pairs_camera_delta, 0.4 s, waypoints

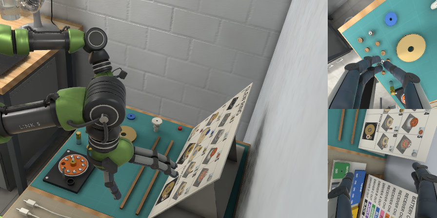R -45 160 787, 53 63 57, 84 -45 -29, 126, tips 0 -75 146, 12 74 147, -12 74 147. L -203 -2 1221, -11 77 63, 57 57 -60, 2, tips 0 10 146, 12 -12 147, -12 -5 146. Camera 854, 11 -77 -62

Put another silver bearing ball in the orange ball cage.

R: position x=+0 y=+0 z=+0 index index_x=+0 index_y=+0 index_z=+0 middle middle_x=+0 middle_y=+0 middle_z=+0 | L: position x=-40 y=+46 z=-76 rotation rx=-3.5 ry=+21.9 rz=+18.4 grip=-2 thumb thumb_x=+0 thumb_y=-3 thumb_z=-1 index index_x=+0 index_y=+3 index_z=-1 middle middle_x=+0 middle_y=+0 middle_z=+0
